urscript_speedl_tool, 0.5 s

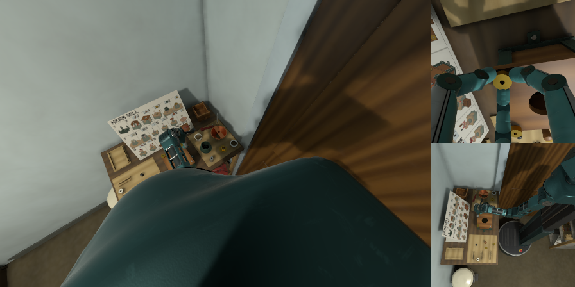R -210 792 390, -3 100 5, -12 4 -99, 21, tips 0 -19 153, 16 9 152, -17 10 153. Base. Camera 1702, 0 89 45, 100 0 0

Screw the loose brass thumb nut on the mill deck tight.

speedl(in_tool([0.000, 0.000, 0.001, 0.00, -0.01, 1.93]), a=5)
rq_move(250)
set_thumb([0.000, 0.041, -0.024])
set_index([-0.046, -0.027, -0.035])
set_middle([0.047, -0.028, -0.038])
set_base([0.000, 0.000, 0.000])
